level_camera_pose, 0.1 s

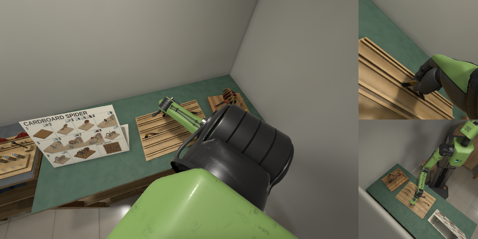R -88 746 527, 12 99 5, -35 0 94, 1, tips 15 40 125, 23 56 126, 6 56 125, -10 41 57. Base. Head -52 58. Camera 817, 0 85 53, 100 0 0
R478686382512599505465500594001t500500500i500500500m500500500r500500500 B500500500 E500500

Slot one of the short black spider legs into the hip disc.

R478681382512599505465500594000t501513496i499495498m500495498r500501499
